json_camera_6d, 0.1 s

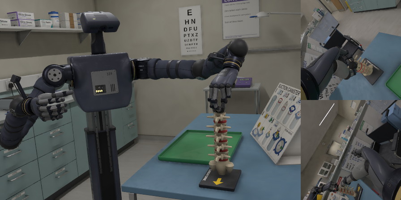R -266 -9 973, 97 -24 -3, 4 26 -97, 96, tips 15 -12 123, 21 106 124, 4 106 125, -13 107 122, -28 104 102. L 243 24 1081, 8 98 17, 71 -18 68, 27, tips 17 -25 124, 24 -67 125, 6 -67 125, -9 -41 58, -22 -40 52. Camera 492, -7 -98 -17
{"right": {"position": [-0.266, -0.009, 0.973], "rotation": [-0.242, -0.935, -0.259, 0.036, 0.258, -0.965], "gripper": 0.096, "thumb": [0.015, -0.012, 0.123], "index": [0.021, 0.106, 0.124], "middle": [0.004, 0.106, 0.125], "ring": [-0.013, 0.107, 0.122], "little": [-0.028, 0.104, 0.102]}, "left": {"position": [0.243, 0.024, 1.081], "rotation": [-0.700, -0.070, 0.711, 0.710, -0.176, 0.682], "gripper": 0.027, "thumb": [0.017, -0.025, 0.124], "index": [0.024, -0.067, 0.125], "middle": [0.006, -0.067, 0.125], "ring": [-0.009, -0.041, 0.058], "little": [-0.022, -0.040, 0.052]}}

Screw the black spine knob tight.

{"right": {"position": [-0.265, -0.009, 0.972], "rotation": [-0.242, -0.935, -0.260, 0.037, 0.259, -0.965], "gripper": 0.096, "thumb": [0.015, -0.012, 0.123], "index": [0.021, 0.106, 0.124], "middle": [0.004, 0.106, 0.125], "ring": [-0.013, 0.107, 0.122], "little": [-0.028, 0.104, 0.102]}, "left": {"position": [0.243, 0.025, 1.081], "rotation": [-0.700, -0.072, 0.710, 0.710, -0.177, 0.682], "gripper": 0.032, "thumb": [0.016, -0.023, 0.124], "index": [0.024, -0.070, 0.125], "middle": [0.006, -0.071, 0.125], "ring": [-0.009, -0.042, 0.057], "little": [-0.021, -0.041, 0.052]}}
